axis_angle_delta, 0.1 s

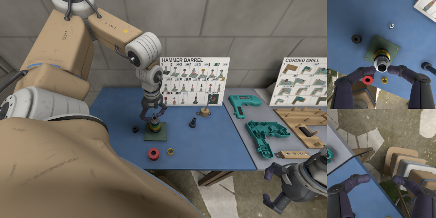R 342 -158 100, 0 0 -100, -99 -12 0, 46, tips 0 -32 130, 0 31 131. L 282 304 124, 0 0 -100, 95 -30 0, 24, tips 0 21 130, 0 -20 130. Base. Head 43 48. Camera 78 55 542, 49 46 -74, 68 -74 0

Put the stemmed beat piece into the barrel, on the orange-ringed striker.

right position: 0.0 0.0 0.0; gripper: 4.6; thumb: 0.0 0.0 0.0; index: 0.0 0.0 0.0
left position: 0.3 0.6 0.0; gripper: 2.3; thumb: 0.0 -0.2 0.0; index: 0.0 0.1 -0.1
head: -0.1 0.0
